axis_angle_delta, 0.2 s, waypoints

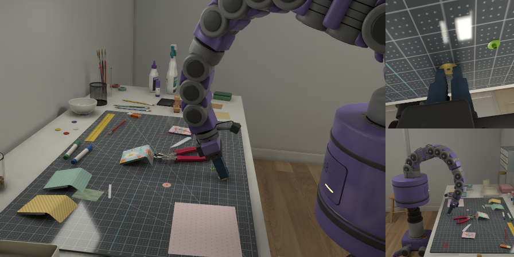R 395 -223 23, -44 -1 -90, 2 -100 0, 10. Base. Camera 436 741 524, 6 -93 -35, -99 -9 7

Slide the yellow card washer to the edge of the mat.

position: -0.6 0.0 -0.3; rotation: 0.33 0.94 -0.09 0.2; gripper: 1.0
base: 0.0 0.0 0.0
